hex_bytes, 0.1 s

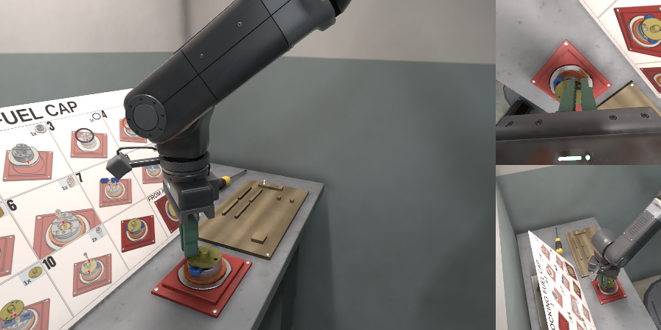R -84 294 415, 0 100 0, -43 0 90, 8. Base. Camera 344, 1 35 94, 100 -2 0

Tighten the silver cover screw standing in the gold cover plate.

7F48157F47F0811AB0EEC800800800
